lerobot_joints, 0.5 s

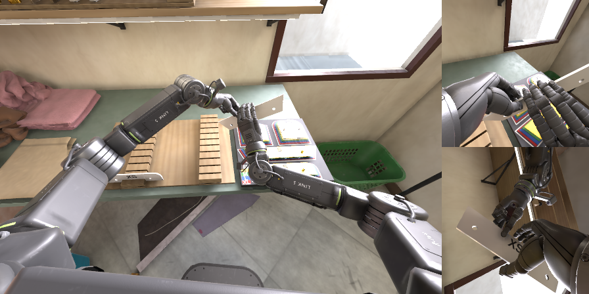R joints 46 33 -79 104 -66 -62 67, 587 -55 187, 97 -18 -15, 23 59 78, 62, tips 13 2 104, 18 77 106, 3 77 105, -11 78 102, -24 79 90. L joints 60 24 -55 83 -110 57 -125, 601 -20 182, -23 -69 -69, -97 16 17, 0, tips 12 -34 104, 20 -44 105, 6 -46 105, -8 -37 47, -18 -35 42. Torso joints 719. Base. Head 4 51. Camera 130 6 583, 63 5 -78, 8 -100 0
{"right_j1.pos": 45.7, "right_j2.pos": 32.8, "right_j3.pos": -79.4, "right_j4.pos": 104.5, "right_j5.pos": -65.5, "right_j6.pos": -61.5, "right_j7.pos": 67.0, "right_grip.pos": 77, "right_thumb_x.pos": 12.6, "right_thumb_y.pos": 2.0, "right_thumb_z.pos": 104.5, "right_index_x.pos": 17.6, "right_index_y.pos": 76.8, "right_index_z.pos": 105.7, "right_middle_x.pos": 3.2, "right_middle_y.pos": 76.6, "right_middle_z.pos": 105.2, "right_ring_x.pos": -10.8, "right_ring_y.pos": 77.6, "right_ring_z.pos": 102.5, "right_little_x.pos": -23.6, "right_little_y.pos": 78.6, "right_little_z.pos": 90.5, "left_j1.pos": 60.1, "left_j2.pos": 24.1, "left_j3.pos": -55.2, "left_j4.pos": 83.1, "left_j5.pos": -110.0, "left_j6.pos": 57.3, "left_j7.pos": -125.1, "left_grip.pos": 0, "left_thumb_x.pos": 11.7, "left_thumb_y.pos": -33.7, "left_thumb_z.pos": 104.3, "left_index_x.pos": 20.4, "left_index_y.pos": -43.9, "left_index_z.pos": 105.2, "left_middle_x.pos": 5.9, "left_middle_y.pos": -46.5, "left_middle_z.pos": 104.9, "left_ring_x.pos": -8.3, "left_ring_y.pos": -36.5, "left_ring_z.pos": 46.7, "left_little_x.pos": -18.4, "left_little_y.pos": -35.2, "left_little_z.pos": 42.4, "t1.pos": 718.6, "forward.pos": 0.0, "left.pos": 0.0, "turn_left.pos": 0.0, "pan.pos": 4.4, "tilt.pos": 51.0}

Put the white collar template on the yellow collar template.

{"right_j1.pos": 45.5, "right_j2.pos": 31.8, "right_j3.pos": -80.0, "right_j4.pos": 103.2, "right_j5.pos": -68.3, "right_j6.pos": -62.9, "right_j7.pos": 65.2, "right_grip.pos": 77, "right_thumb_x.pos": 12.6, "right_thumb_y.pos": 1.3, "right_thumb_z.pos": 104.4, "right_index_x.pos": 17.6, "right_index_y.pos": 76.8, "right_index_z.pos": 105.7, "right_middle_x.pos": 3.2, "right_middle_y.pos": 76.8, "right_middle_z.pos": 105.2, "right_ring_x.pos": -10.8, "right_ring_y.pos": 76.9, "right_ring_z.pos": 102.5, "right_little_x.pos": -23.6, "right_little_y.pos": 78.6, "right_little_z.pos": 90.7, "left_j1.pos": 60.1, "left_j2.pos": 24.1, "left_j3.pos": -55.2, "left_j4.pos": 83.2, "left_j5.pos": -110.0, "left_j6.pos": 57.3, "left_j7.pos": -125.1, "left_grip.pos": 0, "left_thumb_x.pos": 15.4, "left_thumb_y.pos": -49.6, "left_thumb_z.pos": 97.7, "left_index_x.pos": 17.9, "left_index_y.pos": -34.8, "left_index_z.pos": 101.4, "left_middle_x.pos": 4.7, "left_middle_y.pos": -40.7, "left_middle_z.pos": 102.6, "left_ring_x.pos": -8.4, "left_ring_y.pos": -36.7, "left_ring_z.pos": 46.5, "left_little_x.pos": -18.1, "left_little_y.pos": -35.2, "left_little_z.pos": 42.4, "t1.pos": 718.6, "forward.pos": 0.0, "left.pos": -0.1, "turn_left.pos": 0.0, "pan.pos": 4.5, "tilt.pos": 51.0}
